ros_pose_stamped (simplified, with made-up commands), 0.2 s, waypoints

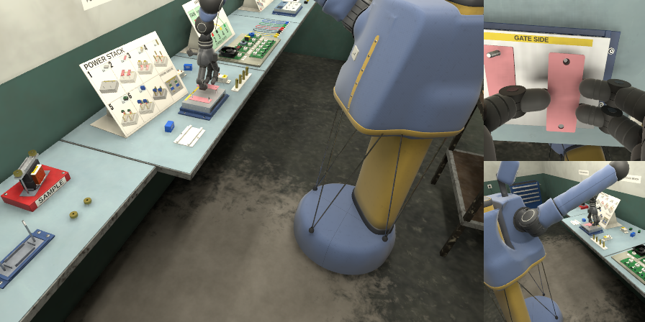R 739 -189 893, -1 1 -100, -43 -90 0, 27, tips 0 -26 159, 15 24 159, -15 23 160. Base. Camera 752 1184 1579, -10 -77 -63, -99 11 3
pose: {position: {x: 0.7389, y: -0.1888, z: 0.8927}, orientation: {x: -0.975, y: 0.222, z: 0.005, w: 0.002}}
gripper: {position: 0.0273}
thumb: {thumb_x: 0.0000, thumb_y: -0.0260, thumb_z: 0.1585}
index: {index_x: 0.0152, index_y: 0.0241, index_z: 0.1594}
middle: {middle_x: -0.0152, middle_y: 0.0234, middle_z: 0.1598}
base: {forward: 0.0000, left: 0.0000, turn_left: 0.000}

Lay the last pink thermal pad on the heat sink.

pose: {position: {x: 0.7399, y: -0.1878, z: 0.8883}, orientation: {x: -0.976, y: 0.218, z: 0.000, w: 0.000}}
gripper: {position: 0.0125}
thumb: {thumb_x: 0.0000, thumb_y: -0.0236, thumb_z: 0.1575}
index: {index_x: 0.0152, index_y: 0.0214, index_z: 0.1585}
middle: {middle_x: -0.0152, middle_y: 0.0212, middle_z: 0.1590}
base: {forward: 0.0000, left: 0.0001, turn_left: 0.000}
